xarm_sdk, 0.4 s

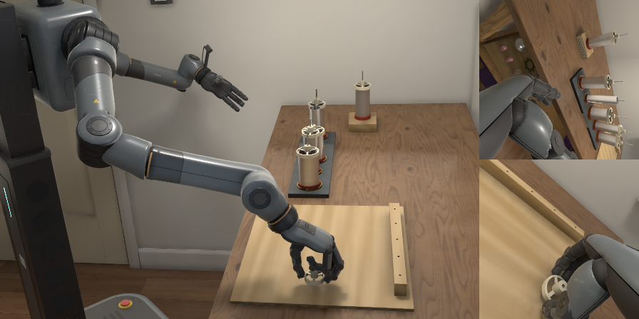R 231 -786 40, 0 0 -100, 69 -73 0, 38, tips 17 15 123, 25 68 125, 6 71 124, -13 40 66. L 632 95 137, -33 -94 3, -68 26 68, 96, tips 17 13 122, 29 -106 123, 6 -107 125, -18 -107 121. Base. Camera -512 -1656 821, 50 76 -41, 81 -58 -8
right.set_servo_cartesian([231.4, -786.4, 40.1, 180.0, 0.1, 43.4])
right.set_gripper_position(333)
right.move_thumb(16.7, 15.2, 123.2)
right.move_index(25.4, 68.0, 124.7)
right.move_middle(5.6, 70.7, 124.2)
right.move_ring(-13.1, 40.1, 66.3)
left.set_servo_cartesian([631.6, 94.9, 137.4, 87.6, -46.8, -17.8])
left.set_gripper_position(850)
left.move_thumb(16.9, 12.6, 122.0)
left.move_index(29.1, -106.0, 123.5)
left.move_middle(5.6, -106.9, 124.6)
left.move_ring(-18.0, -107.0, 121.0)
base.move(0.0, 0.0, 0.0)

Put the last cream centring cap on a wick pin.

right.set_servo_cartesian([322.8, -764.2, 63.0, 180.0, 0.2, 43.4])
right.set_gripper_position(190)
right.move_thumb(17.0, 23.2, 122.6)
right.move_index(25.5, 63.8, 124.2)
right.move_middle(5.6, 66.7, 123.6)
right.move_ring(-13.2, 40.1, 61.1)
left.set_servo_cartesian([632.1, 95.3, 136.8, 87.6, -46.7, -17.8])
base.move(0.0, -0.1, 0.0)
